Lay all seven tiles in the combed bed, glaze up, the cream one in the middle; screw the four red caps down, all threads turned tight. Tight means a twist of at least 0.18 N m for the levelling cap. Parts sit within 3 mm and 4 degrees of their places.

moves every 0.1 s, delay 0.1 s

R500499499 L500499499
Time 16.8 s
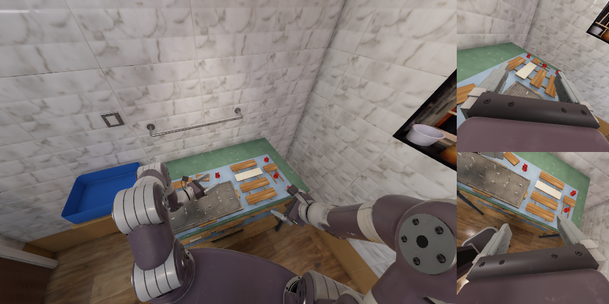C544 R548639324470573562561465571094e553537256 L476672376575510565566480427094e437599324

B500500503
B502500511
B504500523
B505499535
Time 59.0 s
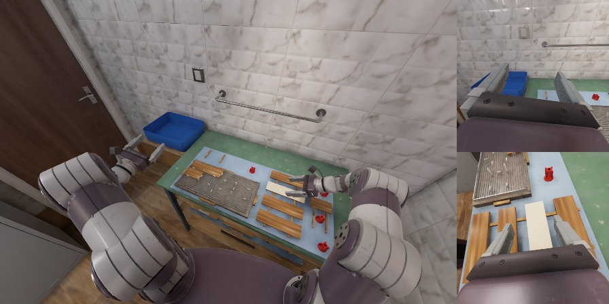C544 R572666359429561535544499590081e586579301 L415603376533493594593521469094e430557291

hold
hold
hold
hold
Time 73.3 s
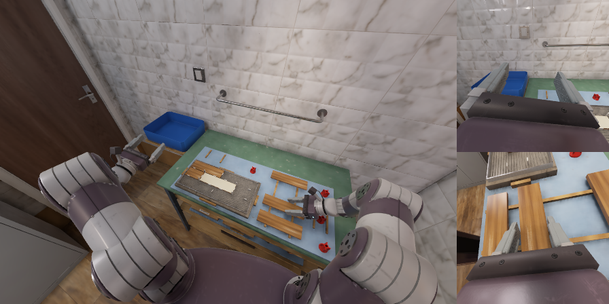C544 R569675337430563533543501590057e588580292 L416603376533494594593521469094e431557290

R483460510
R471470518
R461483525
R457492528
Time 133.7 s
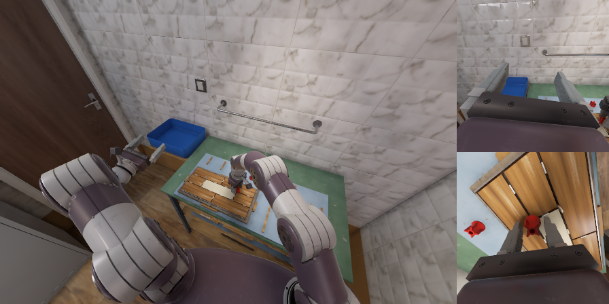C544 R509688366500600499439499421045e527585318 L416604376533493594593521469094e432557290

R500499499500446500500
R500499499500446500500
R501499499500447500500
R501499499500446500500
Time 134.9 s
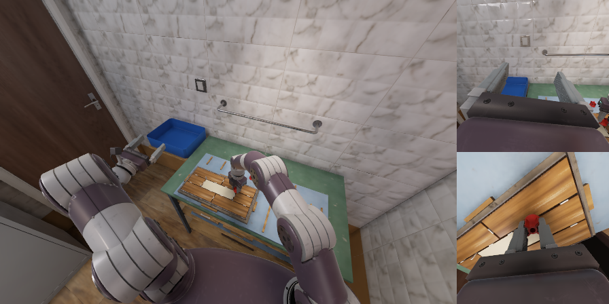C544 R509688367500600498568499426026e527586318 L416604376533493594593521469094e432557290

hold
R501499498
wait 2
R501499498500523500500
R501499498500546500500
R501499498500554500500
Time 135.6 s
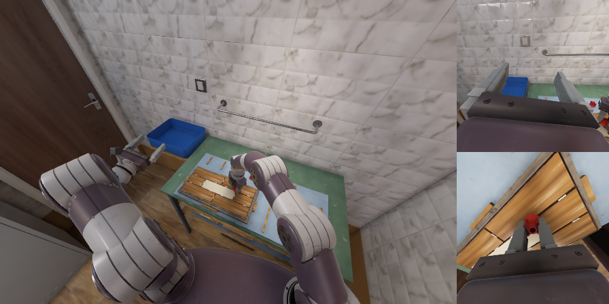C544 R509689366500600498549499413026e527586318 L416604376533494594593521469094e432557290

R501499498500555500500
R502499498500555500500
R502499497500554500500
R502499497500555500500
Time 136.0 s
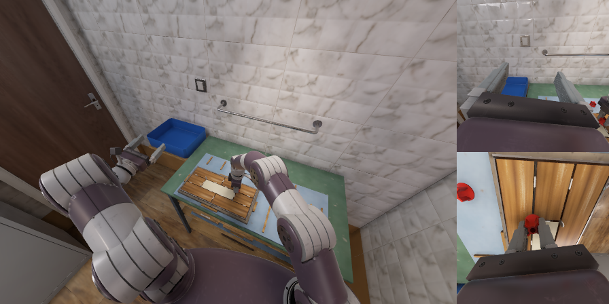C544 R509689366500600499470498405026e527586318 L416604376533494594593521469094e432557290

R501499497500555500500
R501499497500554500500
R501499497500554500500
R501499496500555500500
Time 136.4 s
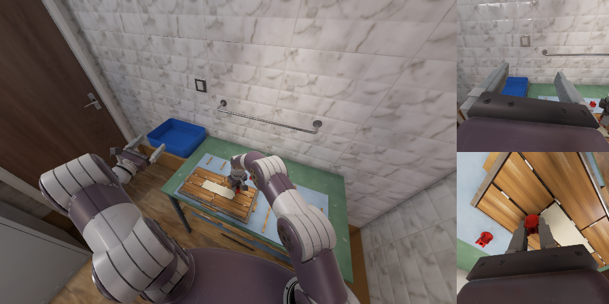C544 R509689366500600499410499456026e527586318 L416604376533494594593521469094e432557290

R501499496500555500500
R501499496500555500500
R501499496500555500500
R500499496500554500500
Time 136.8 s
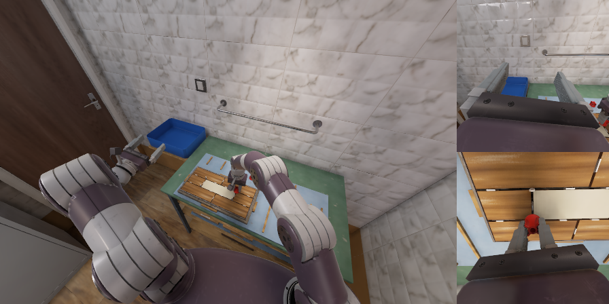C544 R509689366500600499407500536026e527586317 L416604376533494594593521469094e432557289

R500499496500554500500
R500499497500555500500
R500499497500555500500
R500499497500555500500
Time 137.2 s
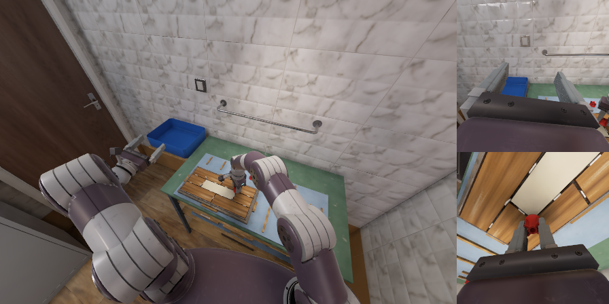C544 R509689366500600499462501592026e527586318 L416604376533493594593521469094e432557290

R500499497500555500500
R499499497500554500500
R499499498500555500500
R499499498500555500500
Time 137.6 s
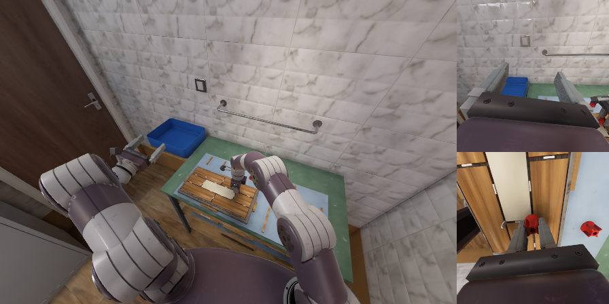C544 R509689366500600498550501586026e527586318 L416604376533493594593521469094e432557290

R500499498501551500519
R500499498501532500500
R500499499500512500500
hold
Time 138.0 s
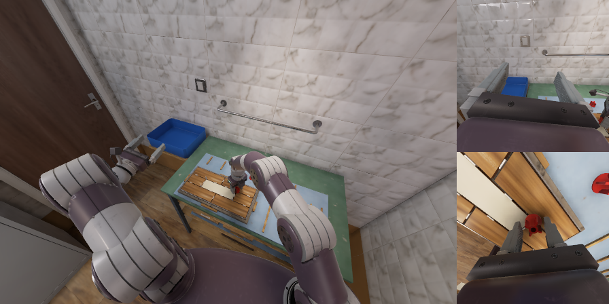C544 R509689366500600499585501553045e527586318 L416604376533493594593521469094e432557290

hold
hold
hold
R500499498500477500500
R501499499500454500500
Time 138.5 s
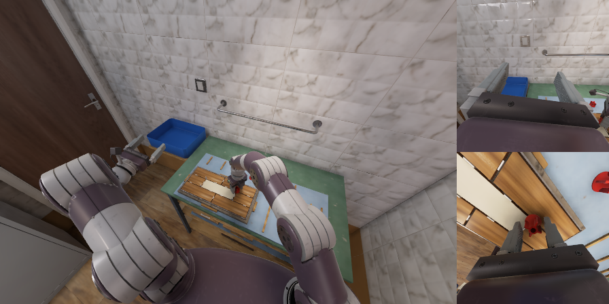C544 R509689366500600498585501552045e527586318 L416604376533493594593521469094e432557290

R501499499500446500500
R501499499500446500500
R501499499500446500500
R501499499500446500500
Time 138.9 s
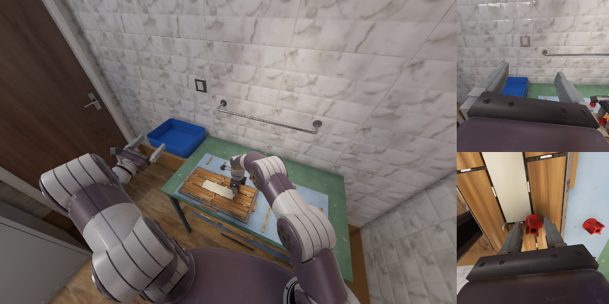C544 R509689366500600499527501596045e527586318 L416604376533493594593521469094e432557290

R500499499500446500500
R500499499500446500500
R501499499500446500500
R501499499500446500500
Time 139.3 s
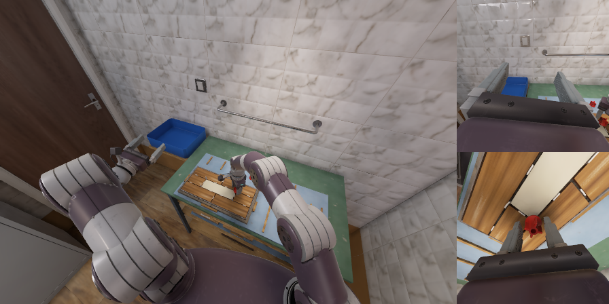C544 R509689366500600499440501580045e527586318 L416604376533493594593521469094e432557290

R501499499500446500500
R501499499500446500500
R501499499499446500500
R501499499500446500500
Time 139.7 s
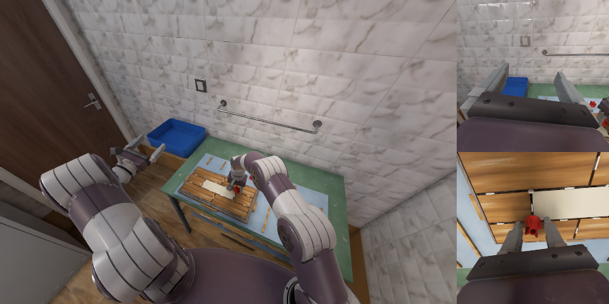C544 R509689366500600499402500521045e527586318 L416604376533493594593521469094e432557290

R501499499500446500500
R500499498500446499500
R500499498500446499500
R501499499500446500500
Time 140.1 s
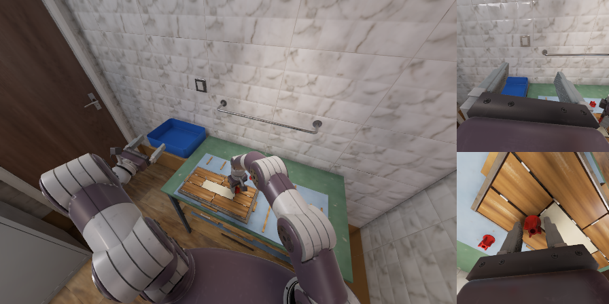C544 R509689366500600499418499443045e527586318 L416604376533493594593521469094e432557290

R501499499500446500500
R501499499500446500500
R501499499500446500500
R501499499500447500500
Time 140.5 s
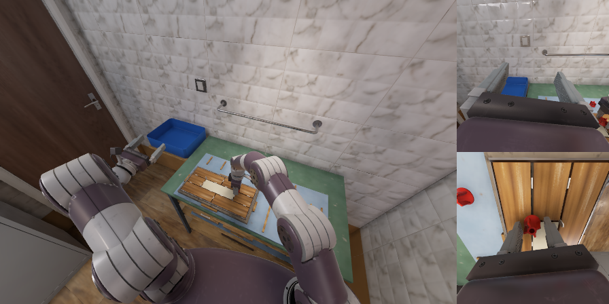C544 R509689366500600499485499401045e527586318 L416604376533493594593521469094e432557290

R500499499500446500500
R500499499500449500500
R501499499500469500500
R501499499500489500500
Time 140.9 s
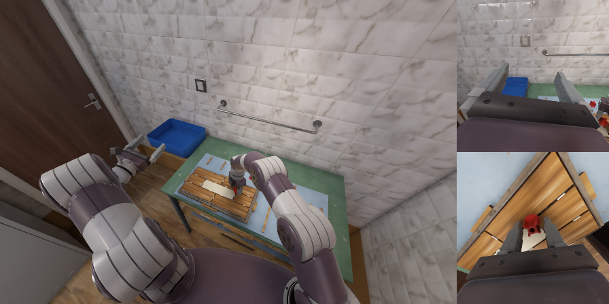C544 R509689366500600498565499424045e527586318 L416604376533493594593521469094e432557290

hold
R501499499501500500460
R501499499501500500460
R501499498500500500469
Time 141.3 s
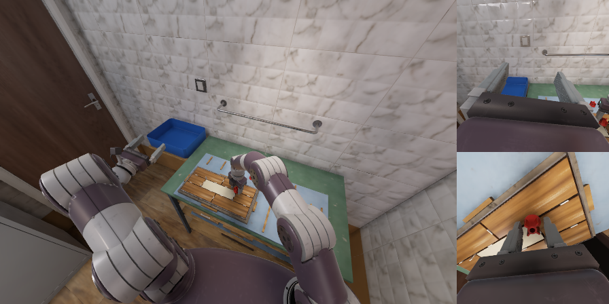C544 R509689366500600499568499427031e527586318 L416604376533493594593521469094e432557290

R501499498
hold
hold
R501499498500523500500
R501500498500546500500
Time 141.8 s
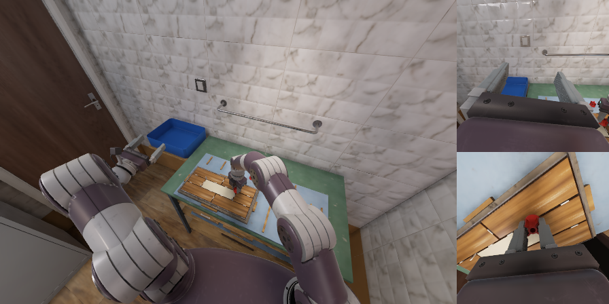C544 R509689366500600499565499424026e527586318 L416604376533493594593521469094e432557290

R501500498500554500500
R501500498500554501500
R501500498500554501500
R501500497500554500500
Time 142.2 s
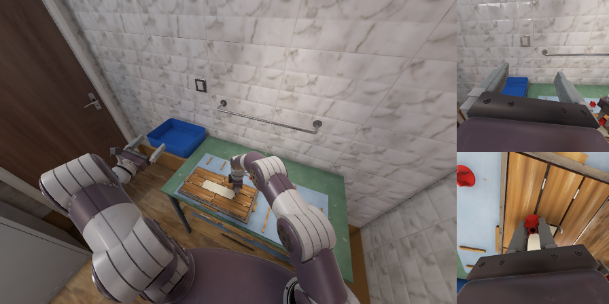C544 R509689366500600499490499400026e527586318 L416604376533493594593521469094e432557290

R501500497500555501500
R501499497500555501500
R501500497501554500500
R501500497501554500500
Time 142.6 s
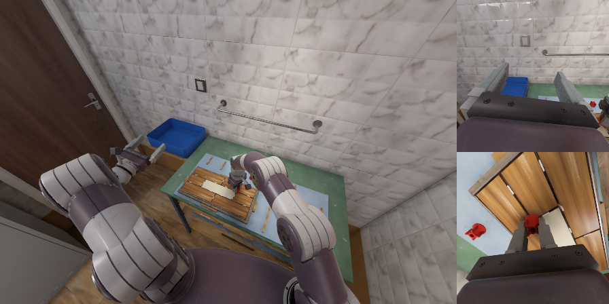C544 R509689366500600498421499439026e527586318 L416604376533494594593521469094e432557290

R501500497501554500500
R501500497501555500500
R501500497501554500500
R500500497501554500500
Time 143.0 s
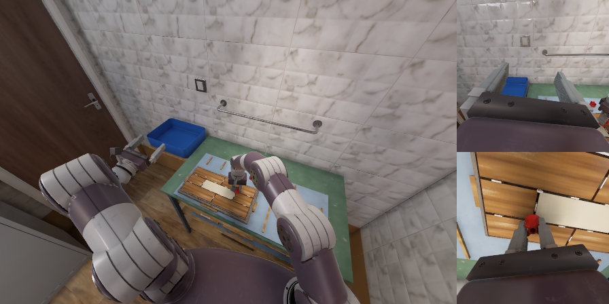C544 R509690366500600498403500526026e527587318 L416604376533494594593521469094e432557290

R500500497501554500500
R500500497501554500500
R500500497501555500500
R500500497501555500500
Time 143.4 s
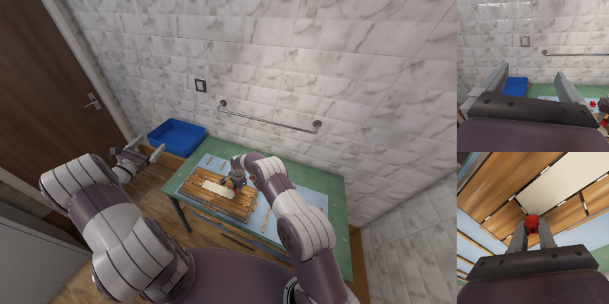C544 R509690366500600498444501583026e527587318 L416604376533494594593521469094e432557290

R500500497501554500500
R500500497500554500500
R500500497500554500500
R500500497500554500500
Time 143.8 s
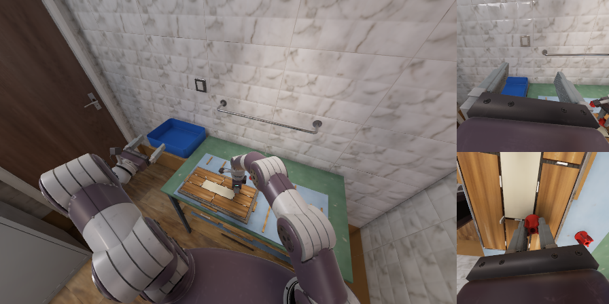C544 R509690366500600498522502598026e527587318 L416604376533493594593521469094e432557290

R500500498500555500500
R500500498500551500519
R500499498500531500500
R500499498500511500500
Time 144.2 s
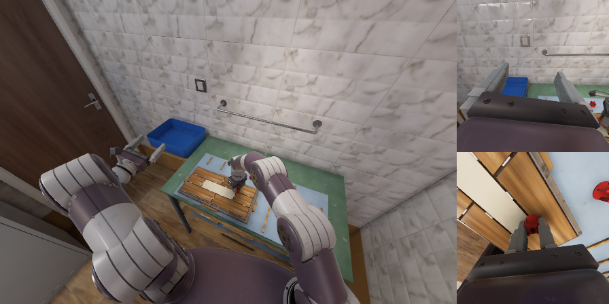C544 R509690367500600499583501556026e527587318 L416604376533493594593521469094e432557290

hold
hold
hold
hold
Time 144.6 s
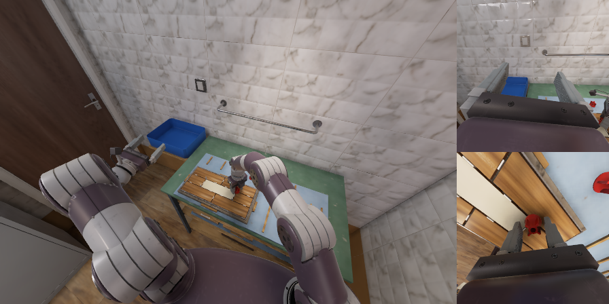C544 R509690366500600498585501553045e527587318 L416604376533493594593521469094e432557290

hold
hold
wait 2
R501499499500479500500
R501499499500457500500
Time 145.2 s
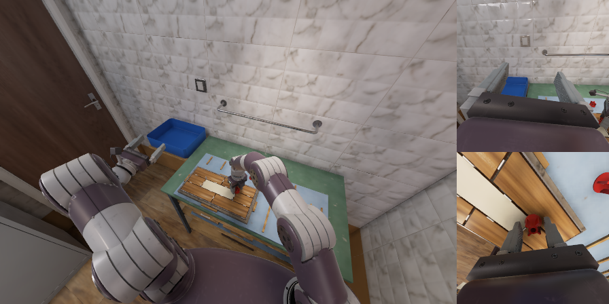C544 R509690366500600498585501553045e527587318 L416604376533493594593521469094e432557290

R501499499500449500500
R500499499500448500500
R500499499500448500500
R501499498500448500500
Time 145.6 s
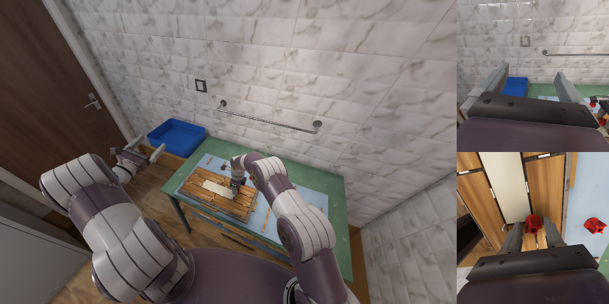C544 R509690366500600498530502595045e527587318 L416604376533493594593521469094e432557290

R501499498500448500500
R501499499500449500500
R501499499500448500500
R501499499500448500500
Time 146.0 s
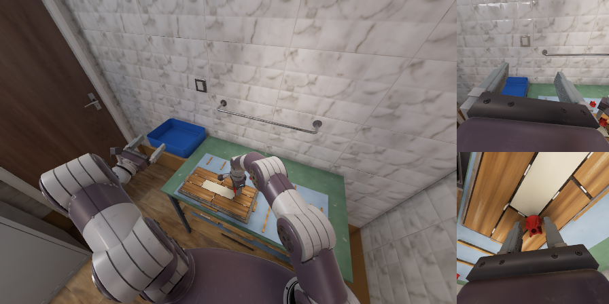C544 R509690366500600499446501584045e527587318 L416604376533493594593521469094e432557290

R501500499500449500500
R500500499500448500500
R500499499500448500500
R501498499500448500500
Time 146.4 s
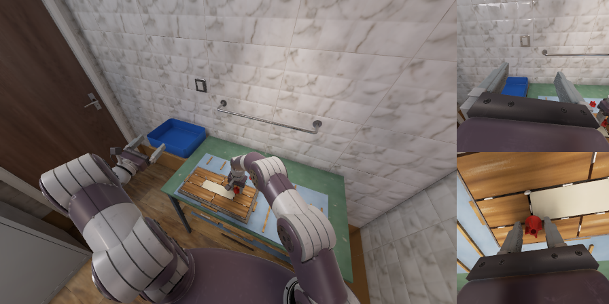C544 R509690366500600499402500521045e527587318 L416604376533493594593521469094e432557290

R501499499500448500500
R501499499500448500500
R501499499500448500500
R501499499500449500500
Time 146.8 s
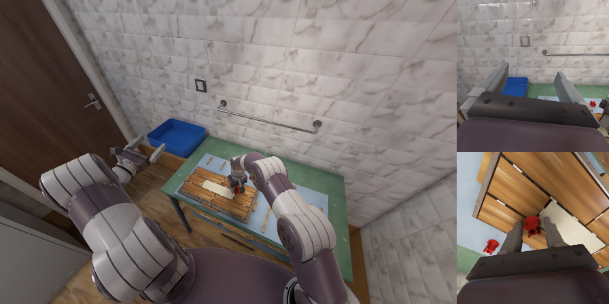C544 R509690366500600499416499445045e527587318 L416604376533493594593521469094e432557290

R501499499500449500500
R500499499500448499500
R500499499500448499500
R501499499500448500500
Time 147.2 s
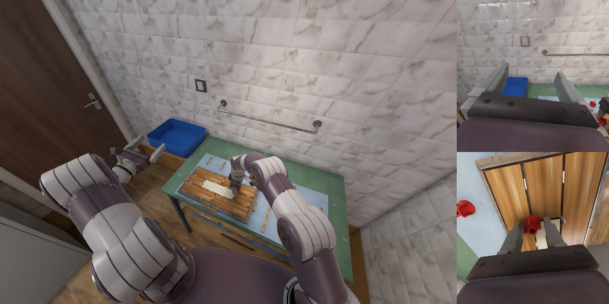C544 R509690366500600499470499405045e527587318 L416604376533493594593521469094e432557290

R501499499500449500500
R501499498500452500500
R501499498500470500500
R501499499
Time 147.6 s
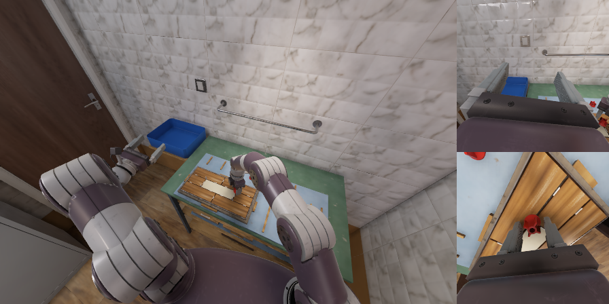C544 R509690366500600498544499410045e527587318 L416604376533493594593521469094e432557290

R501499499500499500500
R501499499500500500460
R500499499500500500460
R500499499500500500472
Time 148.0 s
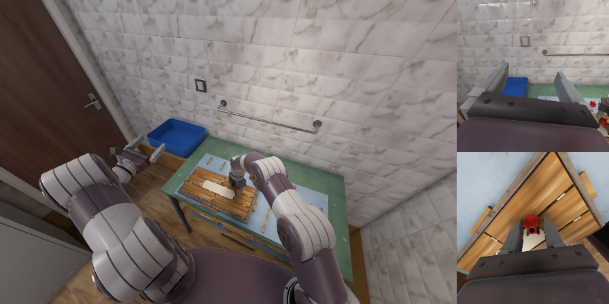C544 R509690366500600498552499415028e527587318 L416604376533493594593521469094e432557290

R501500498
hold
hold
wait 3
R501500498500523500500
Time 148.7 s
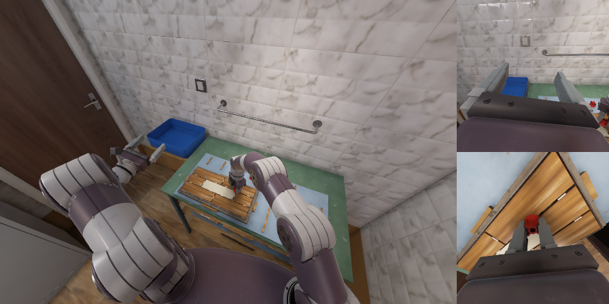C544 R509690367500600499552499415026e527587318 L416604376533493594593521469094e432557290

R501500498500547500500
R501500498500555500500
R501500498500556500500
R501500497500556500500
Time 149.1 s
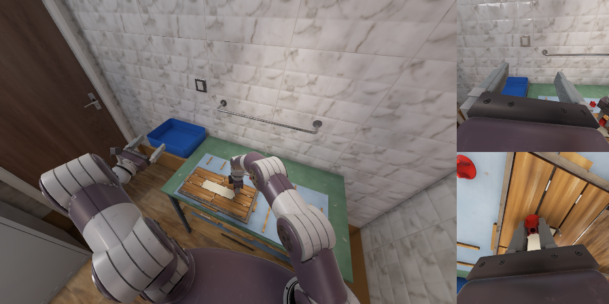C544 R509690366500600499500499400026e527587318 L416604376533494594593521469094e432557290

R501500497501556500500
R501500497501556500500
R501500497501557500500
R501500497501556500500
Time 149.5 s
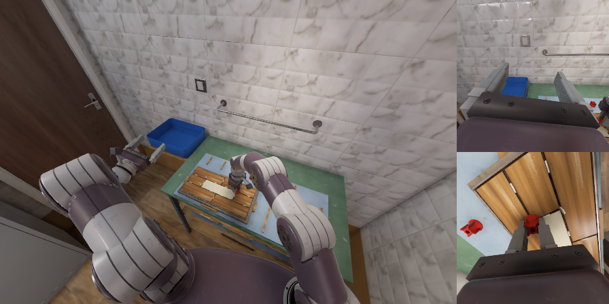C544 R509690366500600498426499433026e527587318 L416604376533494594593521469094e432557290

R501500497501556500500
R501500497501556500500
R501500497501556500500
R500500497501556500500
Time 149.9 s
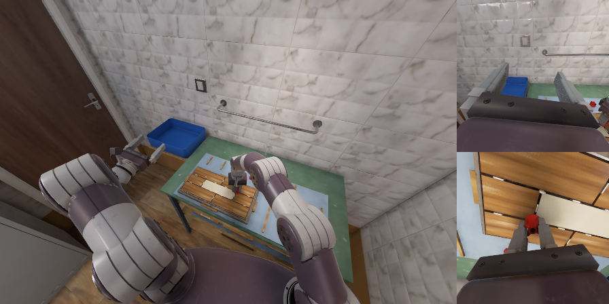C544 R509690366500600498400500510026e527587318 L416604376533494594593521469094e432557290

R500500497501557500500
R500500497501556500500
R500500497501556500500
R500500497500556500500
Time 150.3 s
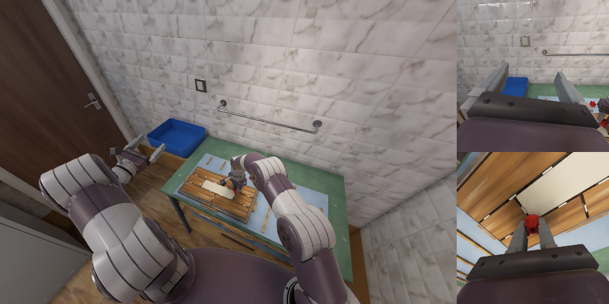C544 R509690366500600498441501580026e527587318 L416604376533494594593521469094e432557290

R500500497500556500500
R500500497500556500500
R500500497500556500500
R500500498500557500500
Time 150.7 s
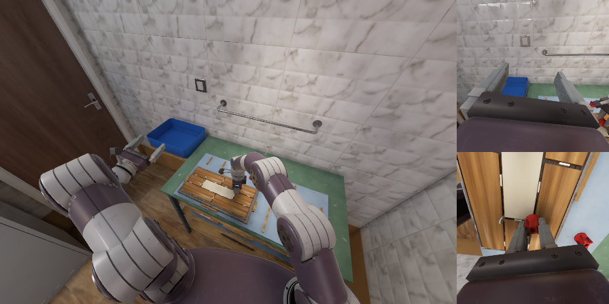C544 R509690366500600498520502598026e527587318 L416604376533493594593521469094e432557290

R500500498500553500519
R500500498500533500500
hold
R501498500501502500500
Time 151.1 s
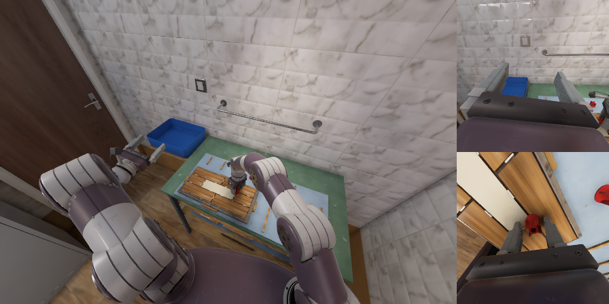C544 R509691366500600498578501562045e527587318 L416604376533493594593521469094e432557290

hold
R500499499500500500500
hold
hold
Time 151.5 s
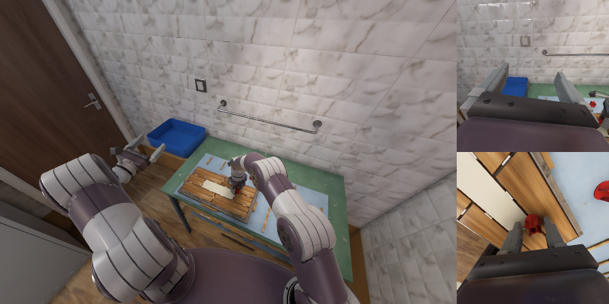C544 R509691366500600498579501561045e527587318 L416604376533493594593521469094e432557290

hold
R501499499500480500500
R501499499500461500500
R501499499500454500500
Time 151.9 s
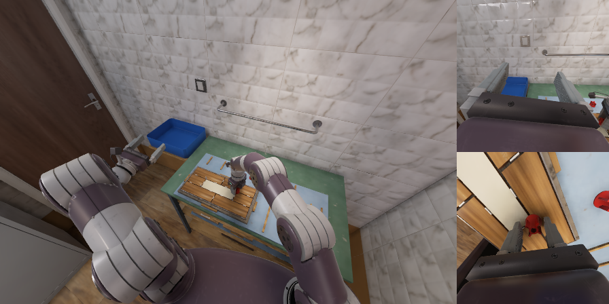C544 R509691366500600498566501576045e527587318 L416604376533493594593521469094e432557290

R501499499500454500500
R501499499500454500500
R501499499500454500500
R501499499500454500500
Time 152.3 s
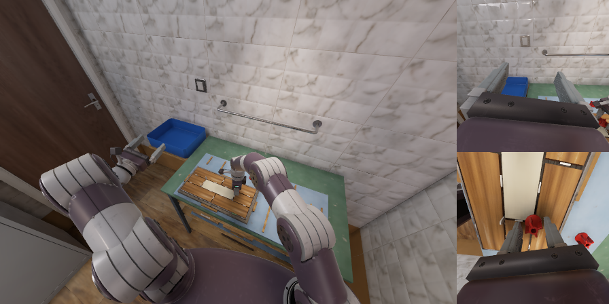C544 R509691366500600499502501600045e527587318 L416604376533493594593521469094e432557290

R501499499500454500500
R500499499500453500500
R500499499500457500500
R501499499500473500500
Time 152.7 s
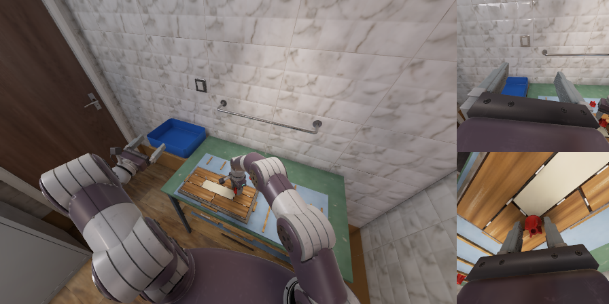C544 R509691366500600499437501578045e527587318 L416604376533493594593521469094e432557290

hold
hold
R500499499500500500460
R500499499500500500460
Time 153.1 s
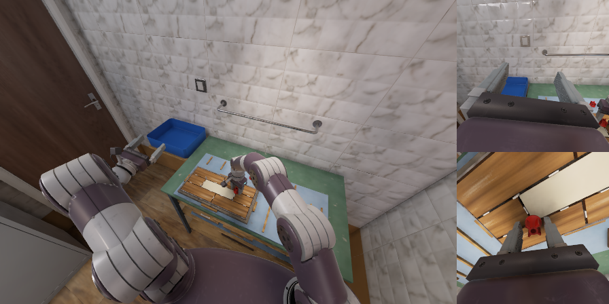C544 R509691366500600499426501567043e527587318 L416604376533493594593521469094e432557290

R501499498500500500472
R501499498
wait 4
R501499498500517500500
R501499498500534500500
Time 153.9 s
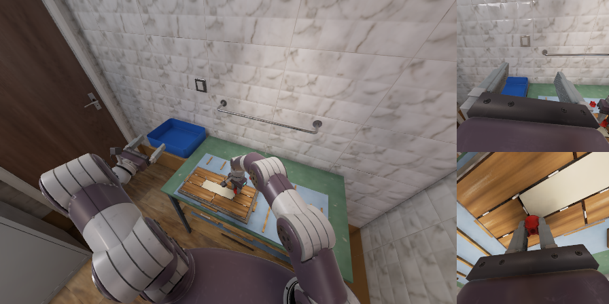C544 R509691366500600499425501567026e527587318 L416604376533493594593521469094e432557290

R501499498500539500500
R501499498500540500500
R501499498500540500500
R501499498500539500500
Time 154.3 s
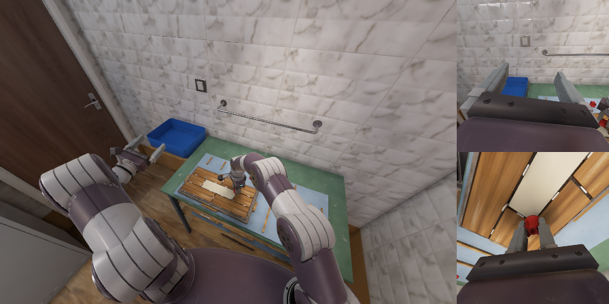C544 R509691366500600499470501595026e527587318 L416604376533493594593521469094e432557290

R501499498500532500500
R501499497500524500500
R501499497501513500500
hold
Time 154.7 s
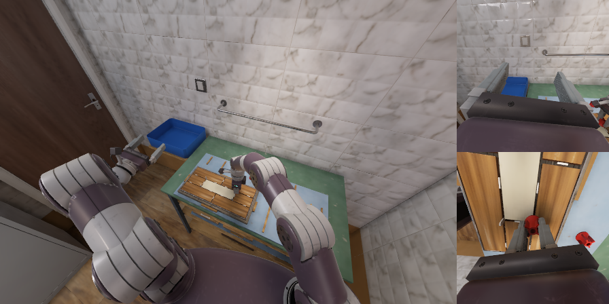C544 R509691366500600498517502599026e527588318 L416604376533494594593521469094e432557290

R501499497500503500500
hold
hold
hold
R501499497500502500520
